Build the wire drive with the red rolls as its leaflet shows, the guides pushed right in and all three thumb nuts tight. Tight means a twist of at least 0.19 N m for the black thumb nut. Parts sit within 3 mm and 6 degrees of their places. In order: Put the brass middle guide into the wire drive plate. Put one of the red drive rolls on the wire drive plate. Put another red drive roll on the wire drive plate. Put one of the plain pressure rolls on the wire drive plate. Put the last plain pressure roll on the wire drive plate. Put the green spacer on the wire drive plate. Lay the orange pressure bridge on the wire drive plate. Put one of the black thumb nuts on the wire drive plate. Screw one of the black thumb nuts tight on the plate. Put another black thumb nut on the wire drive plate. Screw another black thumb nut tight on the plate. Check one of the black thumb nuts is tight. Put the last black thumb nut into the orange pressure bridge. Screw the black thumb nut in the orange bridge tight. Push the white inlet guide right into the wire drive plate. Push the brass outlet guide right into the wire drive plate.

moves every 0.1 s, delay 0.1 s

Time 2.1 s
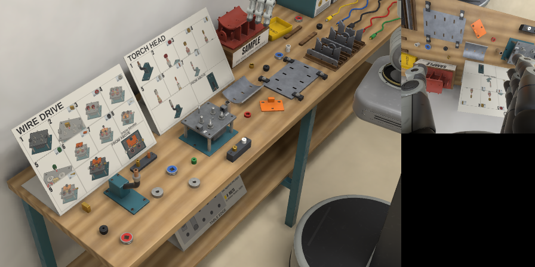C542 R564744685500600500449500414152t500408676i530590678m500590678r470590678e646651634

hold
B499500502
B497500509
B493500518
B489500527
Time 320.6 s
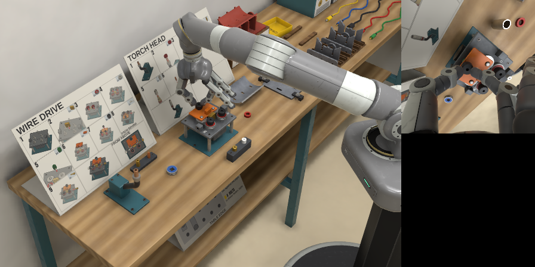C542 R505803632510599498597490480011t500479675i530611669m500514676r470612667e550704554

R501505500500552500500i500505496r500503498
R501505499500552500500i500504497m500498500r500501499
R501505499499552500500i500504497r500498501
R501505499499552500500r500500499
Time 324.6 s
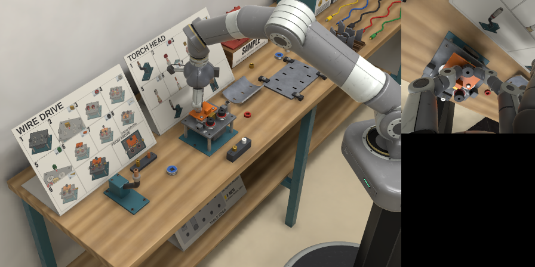C542 R505805632500600504512496599018t500477675i530616664m500519677r470614666e561687564

R500500500500525500500i500492505r500492505
R500500501500526500500t500520492i500492505r500492505
R500500501500527500500i500492505
R500500501501527500500i500492505r500495503
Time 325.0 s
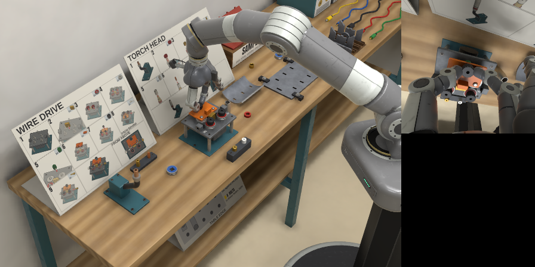C542 R505805632502600504549496587018t500478675i530607670m500519677r470605672e559690561

R500500501501527500500
R500500501500526500500i500496502r500497502
R501500501500527500500
R501500500500527500500
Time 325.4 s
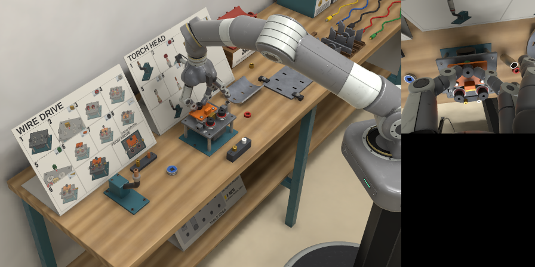C542 R505805632503600503579496561018t500477675i530600675m500519677r470601674e556694558

R501500500500527500500i500498501r500501499
R501500500500525499500
R501500498499516499500
Rr500498501
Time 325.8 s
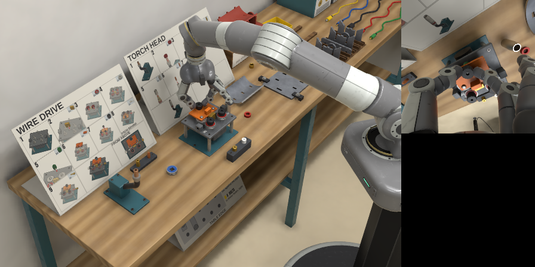C542 R505805632505600502596495528018t500478675i530598675m500519677r470601674e553698556

hold
hold
Rt500510496m500485494r500499500
R502500498500500500500t500499500m500499500r500502499
Rt500498500m500501500r500502499
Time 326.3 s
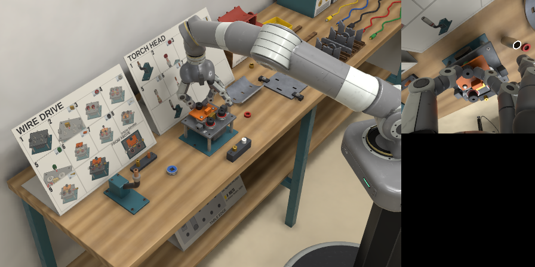C542 R505805632505600501596495526018t500477675i530598676m500519677r470599675e553698556

R501500498t500498500m500503500
Rt500498500
Rt500499500
Rm500501500
hold
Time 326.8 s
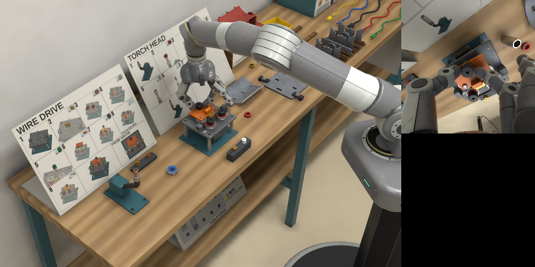C542 R505805632505600501597495526025t500474676i530598676m500522678r470601674e553698555

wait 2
R500500500500491500500
R500500500500482500500
R500500500500480500500
R500500500500481500500
